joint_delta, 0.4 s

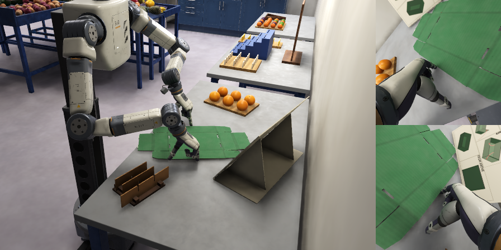R joints 9 31 -15 102 36 -77 -9, 484 -255 873, -18 -11 -98, 86 47 -21, 72, tips 15 -12 123, 15 106 123, 6 44 75, -10 40 66, -22 39 60. L joints 47 33 -90 116 23 -80 79, 391 57 873, -20 4 -98, -97 15 21, 72, tips 15 12 123, 15 -106 124, 6 -44 74, -10 -40 66, -22 -39 60. Torso joints 828. Base. Camera 700 -1262 1624, -17 85 -50, 97 22 4

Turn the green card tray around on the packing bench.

R482489484537483489521499t500500500i507497502m500500500r500500500l500499501 L520560500497534587413503t500500500i508494498m500500500r499500500l501500500 B500500500
